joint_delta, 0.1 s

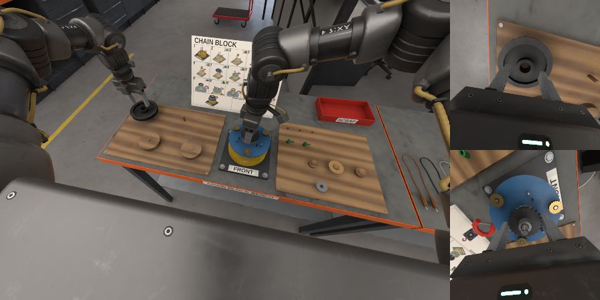R joints 107 0 -113 97 -65 14 108, 484 -11 123, 0 0 -100, -98 20 0, 65. L joints 100 41 -128 59 -67 22 -72, 599 507 75, 0 0 -100, -3 -100 0, 58. Torso joints 796. Base. Camera 117 13 589, 51 10 -86, 19 -98 0

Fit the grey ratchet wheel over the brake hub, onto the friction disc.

R485498494497505485498489 L500501500501500499500500
